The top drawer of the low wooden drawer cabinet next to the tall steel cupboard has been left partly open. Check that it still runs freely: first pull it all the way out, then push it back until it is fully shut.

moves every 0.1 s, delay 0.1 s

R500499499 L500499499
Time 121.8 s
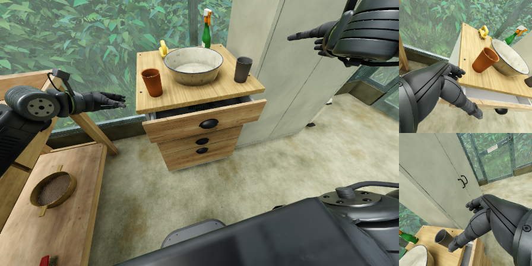C552 R570530353469538587595509530081t513490603i518589604m503590605r489590602l476588586e616512257 L433575345585546526544467416080t513510603i518411604m503411605r489410602l476412586e379573248

R500497499 L500497499
R500492499e500492501 L500492499e500493501
R500484499e500484501 L500484499e500484500
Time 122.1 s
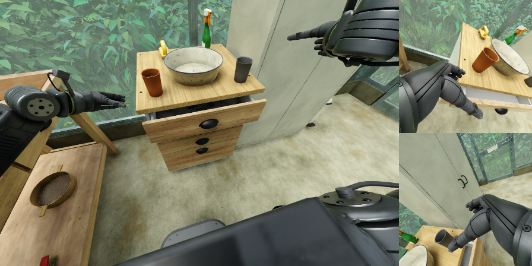C552 R570530353469538587595509530081t513490603i518589604m503590605r489590602l476588586e616512257 L433575345585546526544467416080t513510603i518411604m503411605r489410602l476412586e379573248

R500475498e500476500 L500475499e500476501
R500467498e499471499 L500467499e500471502
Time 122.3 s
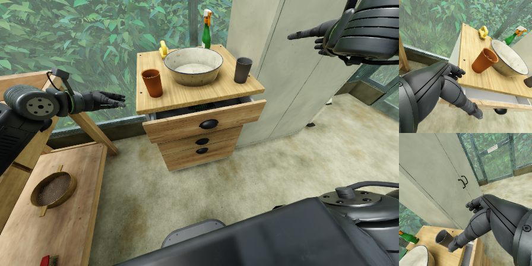C552 R570530353469538587595509530081t513490603i518589604m503590605r489590602l476588586e615512257 L433575345585546526544466416080t513510603i518411604m503411605r489410602l476412586e379573248

R500466498e499470500 L500466499e500471502
R500468499e499470500 L500468499e501471501
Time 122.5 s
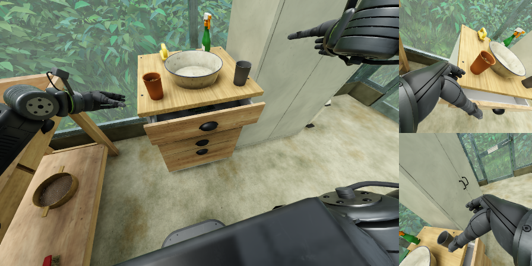C552 R570529353469538587595509530081t513490603i518589604m503590605r489590602l476588586e615510257 L433574345585546526544466416080t513510603i518411604m503411605r489410602l476412586e379572248

R500471499e500471501 L500471499e501472500
R500470499e500471501 L500471499e500472500
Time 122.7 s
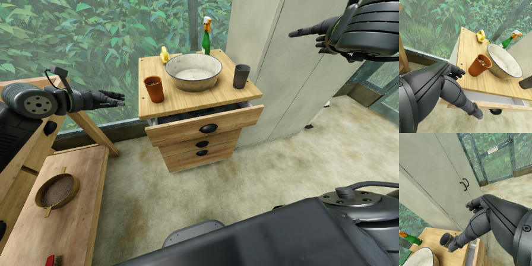C552 R570528353469538587595509530081t513490603i518589604m503590605r489590602l476588586e615511257 L433574346585546526544466416080t513510603i518411604m503411605r489410602l476412586e379573248

R501471499e500472501 L500471499e500472500
R501471498e500472501 L500471499e500472501
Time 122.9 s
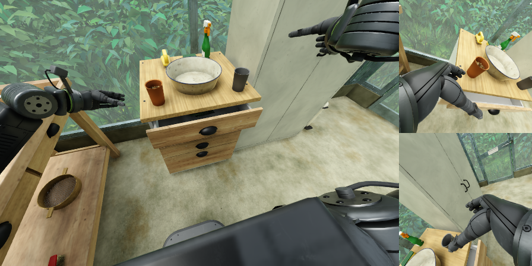C552 R570529353469538587595509530081t513490603i518589604m503590605r489590602l476588586e615511257 L433574346585546526544466417080t513510603i518411604m503411605r489410602l476412586e379573248

R500471498e500471501 L500471499e500472500
R500471498e500470501 L500471499e500471500
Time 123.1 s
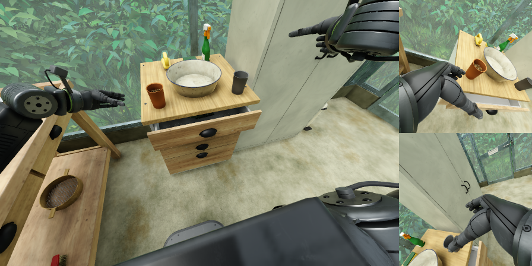C552 R570528353469538587595509530081t513490603i518589604m503590605r489590602l476588586e615511257 L433574345585546526544466416080t513510603i518411604m503411605r489410602l476412586e379573248

R500473499e500471502 L500473499e500472499
R500480499e501476502 L500480498e500476499
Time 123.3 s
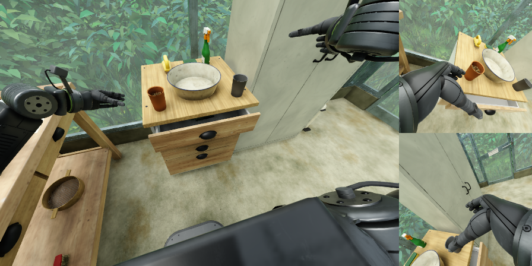C552 R570528353469538587595509530081t513490603i518589604m503590605r489590602l476588586e615511257 L433574346585546526544467416080t513510603i518411604m503411605r489410602l476412586e379573248

L500488498
hold
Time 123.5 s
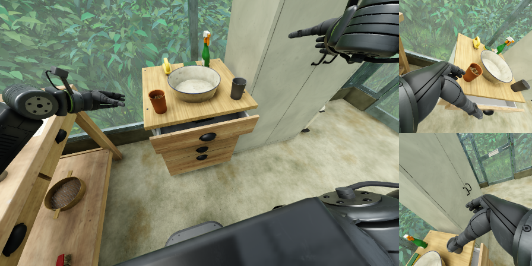C552 R570530353469538587595509530081t513490603i518589604m503590605r489590602l476588586e616511257 L433575345585546526544467416080t513510603i518411604m503411605r489410602l476412586e379572248

hold
hold
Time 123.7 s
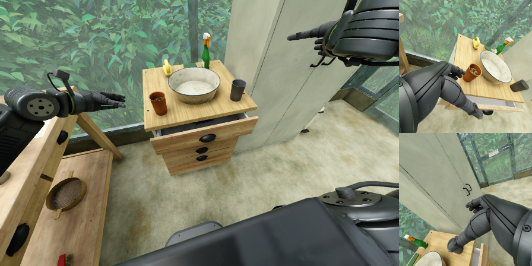C552 R570530353469538587595509530081t513490603i518589604m503590605r489590602l476588586e616512257 L433575345585546526544467416080t513510603i518411604m503411605r489410602l476412586e379573247

L505503500501500504500t500499500i500501500m500501500r500501500l500501500
L510508500503500508500t500494501i500506501m500507500r500507500l500505503
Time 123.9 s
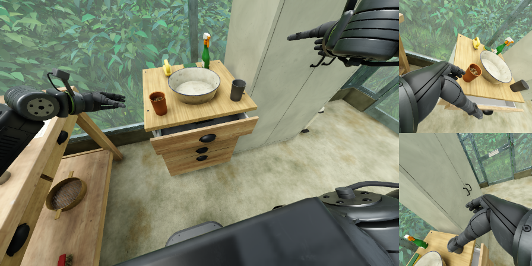C552 R570530353469538587595509530081t513490603i518589604m503590605r489590602l476588586e616512257 L433575345585546526544467417080t513510603i518411604m503411605r489410602l476412586e379573247

L518516501504501514500t500488501i500511501m500512500r500512500l500508504
L524522502506501518500t500485501i500514501m500512500r500512500
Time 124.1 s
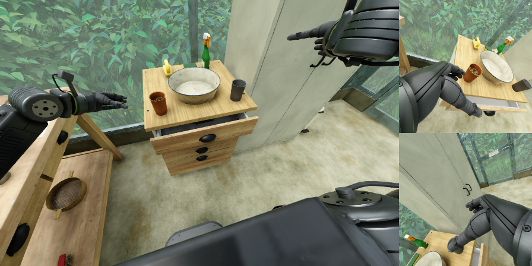C552 R570530353469538587595509530081t513490603i518589604m503590605r489590602l476588586e616512257 L435577346583549527545470416078t513506604i518416605m503415605r489415602l476415587e380573248

L528527503507502522500t500491500i500508500r500506500l500505502
L531529504507502523500t500490500i500504500m500502500r500506500l500506502
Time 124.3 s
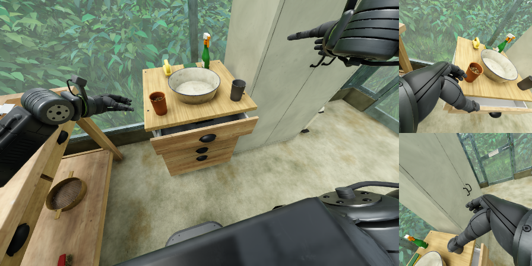C552 R570530353469538587595509530081t513490603i518589604m503590605r489590602l476588586e616512257 L438581346578556528547477415060t513497605i518425606m503423605r490423602l476420590e381574250

L531530504507502524500t500498500i500500499m500502500r500502500l500506502
L532531503508501525500t500494500i500502500r500504500
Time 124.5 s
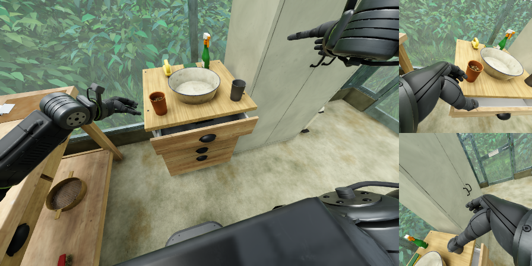C552 R570530353469538587595509530081t513490603i518589604m503590605r489590602l476588586e615512257 L443586347571565529548486414054t513492605i518426606m503424605r490425602l476424591e382576252

L532531503508501525500t501483498i500509500m500506500
L532531503508501525500t499500500i500502500m500501500
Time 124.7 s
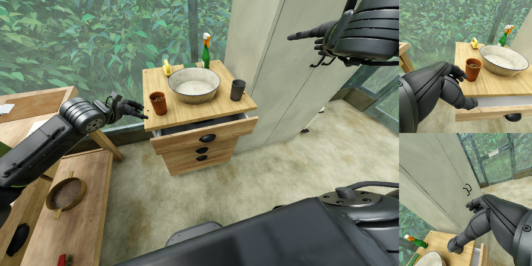C552 R570530353469538587595509530081t513490603i518589604m503590605r489590602l476588586e615512257 L447591348562572531549496413051t513490605i518427605m503426605r490427602l476426592e385578255

L533531503508502525500t500506500m500502500
L533531503508502525500
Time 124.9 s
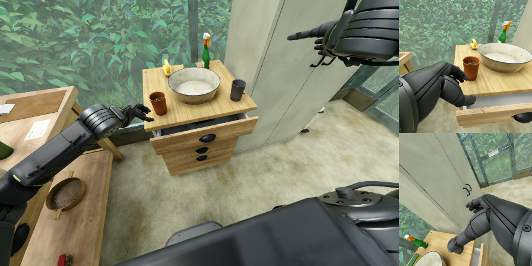C552 R570530353469538587595509530081t513490603i518589604m503590605r489590602l476588586e615512257 L452597349552579534548506413043t513485604i518431605m503428605r490428602l476426592e388581259

L533532503508502525500t500505500
L532534503508502525500e530516522
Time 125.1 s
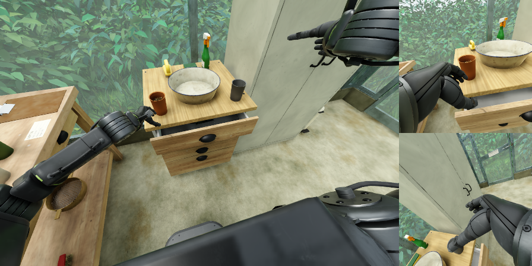C552 R570530353469538587595509530081t513490603i518589604m503590605r489590602l476588586e615512257 L458603349538584538545519413050t513492605i518429605m503428605r490428602l476427592e394586264

L531539505507502524500e532517520
L528544506507501523500e533518517
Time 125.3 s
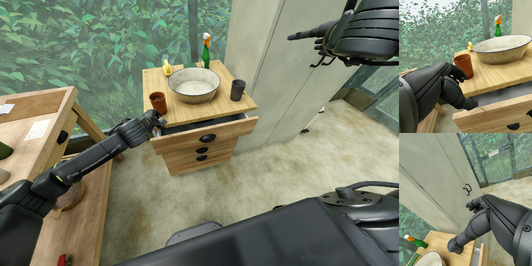C552 R570530353469538587595509530081t513490603i518589604m503590605r489590602l476588586e615512257 L461607350530587540542526413051t513493605i518429605m503428605r490428602l476427592e397587265

L521548508506501518500e530519512
L514548509504501513500e524518506
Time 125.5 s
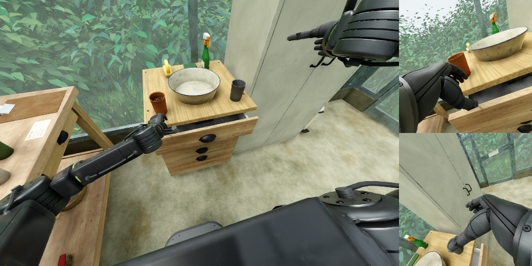C552 R570530353469538587595509530081t513490603i518589604m503590605r489590602l476588586e615512257 L466617352517588544537535414051t513493605i518429605m503428605r490428602l476427592e404591269

L506543509e517515502
L501536508e512512499
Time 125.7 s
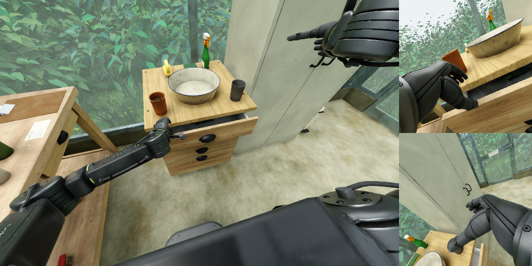C552 R570530353469538587595509530081t513490603i518589604m503590605r489590602l476588586e615512257 L467622353513588545535538414051t513493605i518429605m503428605r490428602l476427592e406593270

L499523505e507508499
Le504504499
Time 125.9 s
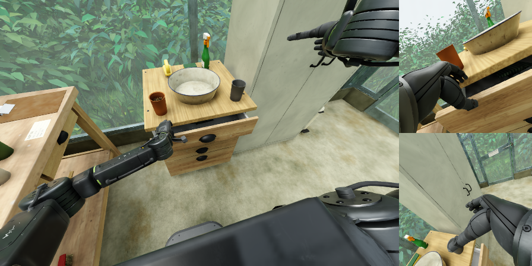C552 R570530353469538587595509530081t513490603i518589604m503590605r489590602l476588586e615512257 L468628355512588545534539414051t513493605i518429605m503428605r490428602l476427592e408595270

hold
hold
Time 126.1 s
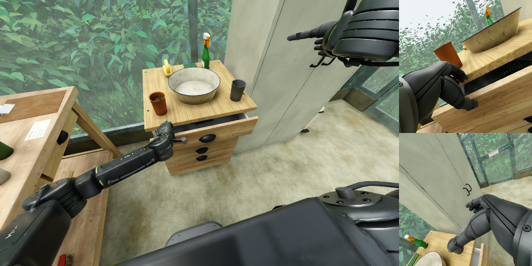C552 R570530353469538587595509530081t513490603i518589604m503590605r489590602l476588586e615512257 L468630355512588545534539414051t513493605i518429605m503428605r490428602l476427592e409596269

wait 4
L499498498
hold
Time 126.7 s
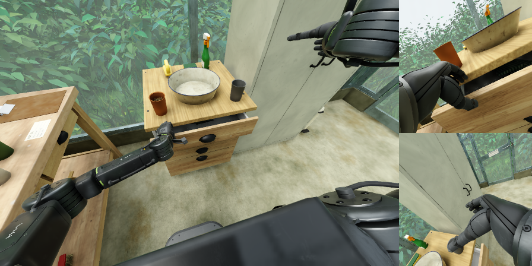C552 R570530353469538587595509530081t513490603i518589604m503590605r489590602l476588586e615512257 L468630355512588545534539414051t513493605i518429605m503428605r490428602l476427592e409596269

hold
hold
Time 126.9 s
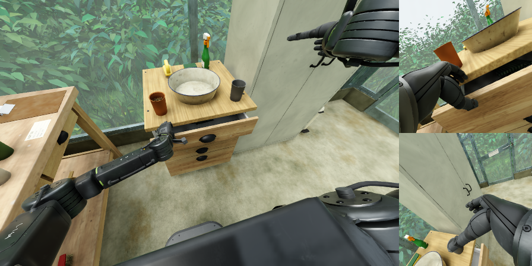C552 R570530353469538587595509530081t513490603i518589604m503590605r489590602l476588586e615512257 L467630355512588545534539414051t513493605i518429605m503428605r490428602l476427592e409596269

hold
L496511501501499500500t500495500i500505500m500505500r500505500l500504500
L494522502
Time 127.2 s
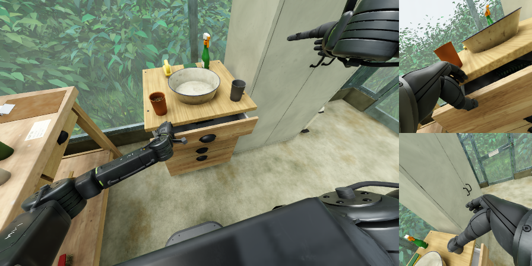C552 R570530353469538587595509530081t513490603i518589604m503590605r489590602l476588586e615512257 L467630355512588545534539414051t513493605i518429605m503429605r490428602l476427592e409596269

L495530502i500505500m500505500r500505500l500504500
L497531501t500496500i500505500m500505500r500505500l500504500e506509496
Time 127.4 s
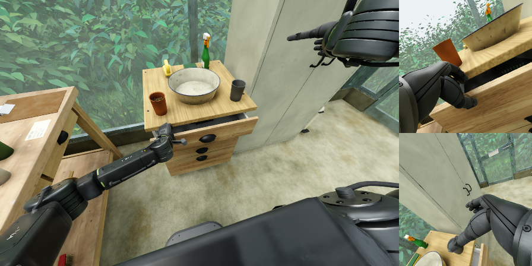C552 R570530353469538587595509530081t513490603i518589604m503590605r489590602l476588586e615512257 L466634356512588546534540415043t513489605i518433605m503433605r490432602l477430592e409597269

L499526499t500496500i500505500m500505500r500505500l500504500
L499519498t500496500i500505500m500505500r500505500l500504500
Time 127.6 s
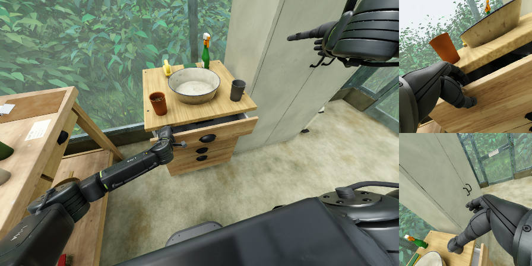C552 R570530353469538587595509530081t513490603i518589604m503590605r489590602l476588586e615512257 L466639356512588546534540415038t513487605i518436605m503436605r490435602l477433592e410599268

L499511498t500496500i500505500m500505500r500505500l500504500
Lt500496500i500504500m500505500r500505500l500504500
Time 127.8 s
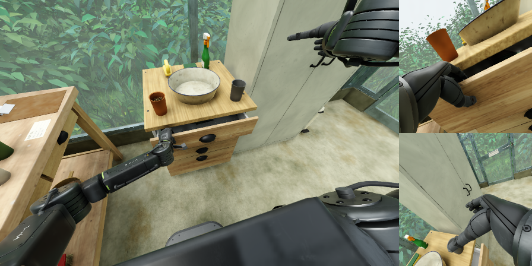C552 R570530353469538587595509530081t513490603i518589604m503590605r489590602l476588586e615512257 L466642356512588546534540415032t513484605i518440605m503439605r490439602l477436592e411600267

Lt500495500i500504500m500505500r500505500l500504500
L500500497t500495500i500504500m500505500r500505500l500505500
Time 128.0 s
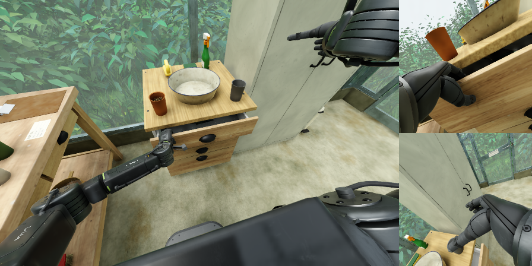C552 R570530353469538587595509530081t513490603i518589604m503590605r489590602l476588586e615512257 L466642356512588546534540415028t513482605i518442605m504442605r490441602l477438592e411600267

L502500489t500498500i500504500m500505500r500505500l500505500
L505500479500500499500t500501500i500504500m500506500r500503500l501500500
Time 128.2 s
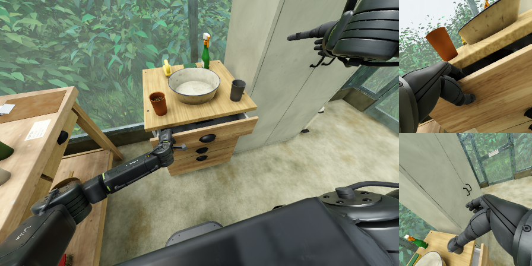C552 R570530353469538587595509530081t513490603i518589604m503590605r489590602l476588586e615512257 L466642356512588546534540415024t513481605i518444605m504443606r490442603l476440592e411600267

L510501463499500499500i500505500m500502499r500501499
L514501448499500498500i500505500e491510479
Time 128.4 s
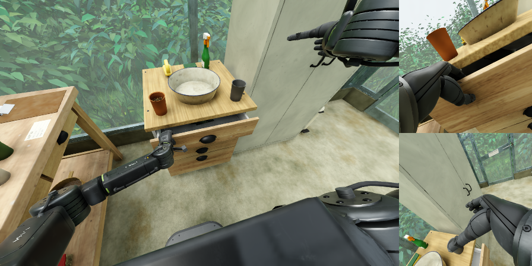C552 R570530353469539587595509530081t513490603i518589604m503590605r489590602l476588586e615512257 L467642353512588546534540415023t513481605i518447605m503443607r489442603l477439592e411600266

L517501436498500498500i500503500r500502499l500500499e490512475
L519501429498500497500t501484496i500507497m500508497r500504499
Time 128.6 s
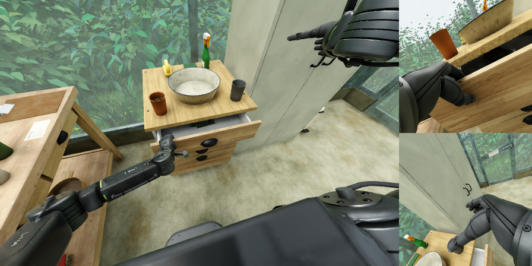C552 R570530353469539587595509530081t513490603i518589604m503590605r489590602l476588586e615512256 L469642345513588545534539415024t513482605i518448606m503442606r489441603l477438592e409602263

L520501426t503471490i499514494m500512496r500505498l500501500e497524461
L521501425498501497500t504464483i499519491m500515494r500507498l500502500e505532449
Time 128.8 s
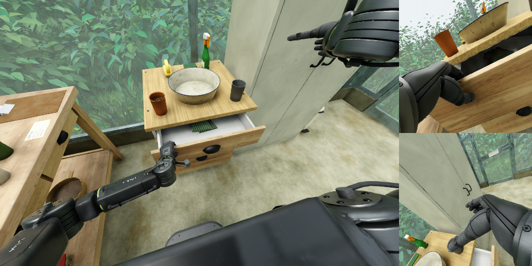C552 R570530353469538587595509530081t513490603i518589604m503590605r489590602l476588586e615512257 L472642335514588545535538414019t513477604i518449605m503442606r489441603l477439591e408604259

L521501425t504467484m501516494l500503500e511536438
L521502424498500497500m501517494e517536429
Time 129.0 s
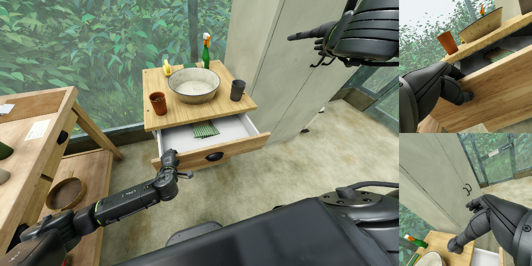C552 R570530353468538587595509530081t513490603i518589604m503590605r489590602l476588586e615512257 L475642324515588544534537414017t513475604i519449605m503441606r489440603l478439591e408608252

L521502424498500497500e522533423
L521502424498500497500l499502500e525527418
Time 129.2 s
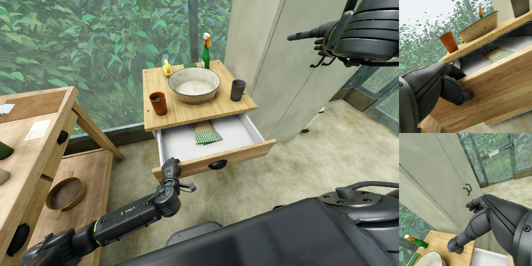C552 R570530353469538587595509530081t513490603i518589604m503590605r489590602l476588586e616512257 L478642312516589544534537413017t513475604i520449605m504441606r489440603l478440591e410614242

L522502424498500497500m500518493r501508498e527520414
L522502425498500497500e529511411
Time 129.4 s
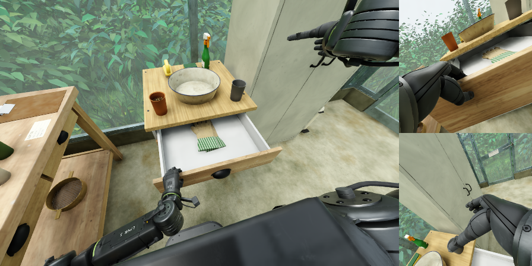C552 R570530353469538587595509530081t513490603i518589604m503590605r489590602l476588586e616512257 L481642301517589543535536413017t513475604i520449605m504441606r489440603l477440591e413618231

L521502426497500496500e530501409
L520502429e529492410
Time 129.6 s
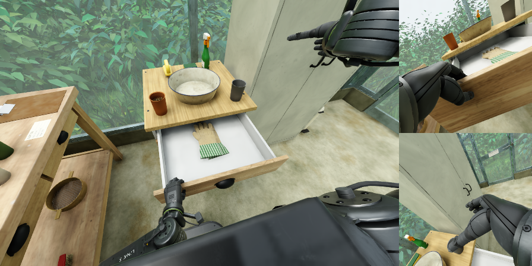C552 R570530354469538587595509530081t513490603i518589604m503590605r489590602l476588586e616512257 L485642288518589543535535413017t513475604i520449605m504441606r490440603l477441591e419621211

L518503437i497519491l501502500e527485418
L516503446498501497500e520483435
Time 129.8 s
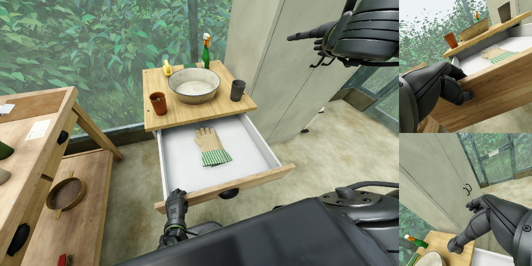C552 R570530354469538587595509530081t513490603i518589604m503590605r489590602l476588586e615512257 L487642280519589542535534413017t513475604i520449605m504441606r490440602l477441591e422621204

L512503459
L509503469
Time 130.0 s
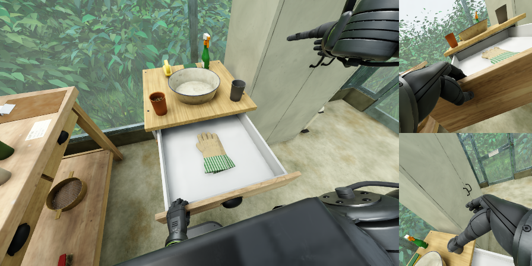C552 R570530354469538587595509530081t513490603i518589604m503590605r489590602l476588586e615512258 L489642272519589542535534413017t513475604i519449605m503441606r490440602l478441591e425618193

L507503477498500498500
L506503481
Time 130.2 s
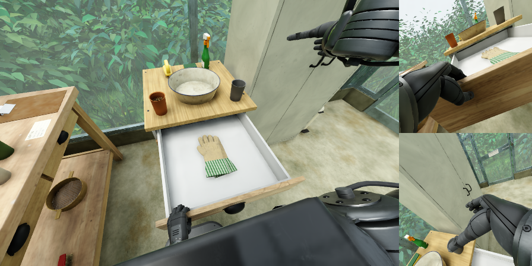C552 R570530354469538587595509530081t513490603i518589604m503590605r489590602l476588586e615512258 L490642268520589542535533412017t513475604i519449605m503441606r490441602l478442591e426616187

R500499499 L505503486
hold
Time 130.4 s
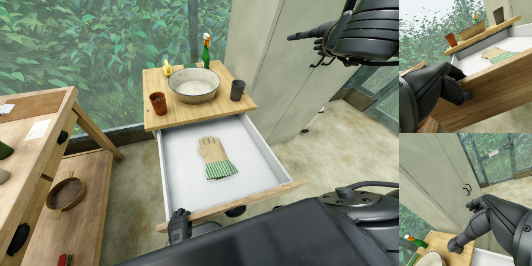C552 R570530354469538587595509530081t513490603i518589604m503590605r489590602l476588586e615512258 L491642265520589541535533412017t513474603i519449605m503441606r490440602l478442591e427615184

hold
hold
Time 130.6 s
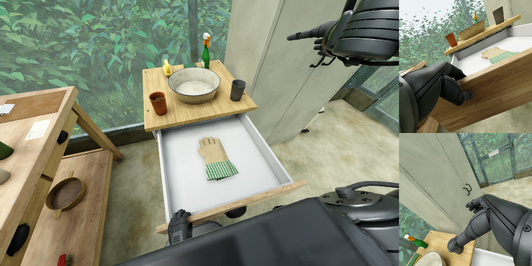C552 R570530354469539587595509530081t513490603i518589604m503590605r489590602l476588586e615512257 L491642264520589541535533412016t513474603i519449605m503441606r490440602l478441591e427615184

Lt505470485i498520491r500508498l499501500
hold
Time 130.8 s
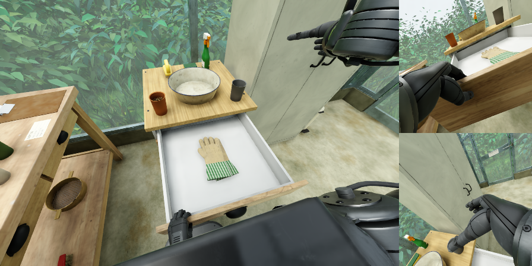C552 R570530354469539587595509530081t513490603i518589604m503590605r489590602l476588586e616512257 L491642264520589541535533412016t513474603i519448605m503440606r490440603l478441591e427614184

L502503496
L500503503
L497503513499499499500
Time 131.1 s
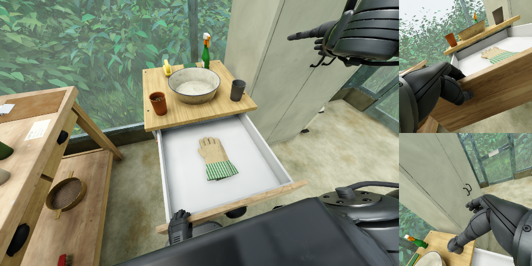C552 R570530353469538587595509530081t513490603i518589604m503590605r489590602l476588586e615512257 L491642264520589541535533412016t513473603i517448605m503440606r489439602l477441591e427614184

L492503529
L488503545500499500500i500518492r501506499l500502500e501515530
